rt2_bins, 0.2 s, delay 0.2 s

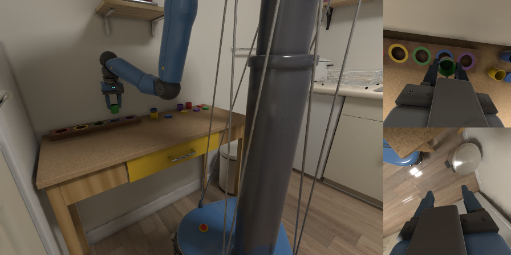R 382 -330 820, 10 0 -99, 99 -1 10, 70. L 426 499 867, 28 9 -96, 25 -97 -1, 41. Base. Camera -542 400 1078, 89 -29 -36, -31 -95 -2

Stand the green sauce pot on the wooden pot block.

0 128 128 128 128 128 128 65 122 149 120 128 128 130 150 128 128 128
